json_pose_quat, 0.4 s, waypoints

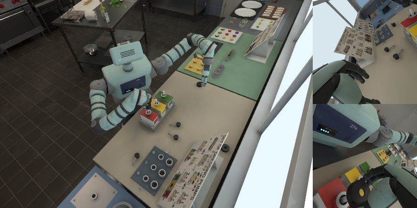R 376 -1 210, 1 -1 -100, -65 76 -2, 42, tips 12 10 105, 21 64 105, 6 64 105. L 412 380 250, 0 0 -100, -82 58 0, 46, tips 13 -10 104, 20 -68 106, 5 -68 105. Base. Camera 1020 -205 1019, -59 24 -77, 45 89 -7
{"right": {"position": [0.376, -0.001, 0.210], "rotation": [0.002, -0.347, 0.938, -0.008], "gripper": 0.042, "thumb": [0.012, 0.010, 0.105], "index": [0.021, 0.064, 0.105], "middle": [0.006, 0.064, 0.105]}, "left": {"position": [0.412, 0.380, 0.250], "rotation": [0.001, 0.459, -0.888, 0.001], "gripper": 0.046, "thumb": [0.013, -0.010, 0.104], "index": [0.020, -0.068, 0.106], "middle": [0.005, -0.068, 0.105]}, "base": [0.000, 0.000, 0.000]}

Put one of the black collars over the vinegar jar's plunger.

{"right": {"position": [0.376, 0.000, 0.190], "rotation": [0.009, -0.347, 0.938, -0.002], "gripper": 0.026, "thumb": [0.015, 0.036, 0.099], "index": [0.019, 0.051, 0.102], "middle": [0.006, 0.051, 0.102]}, "left": {"rotation": [0.000, 0.459, -0.888, 0.001], "index": [0.020, -0.069, 0.106]}}
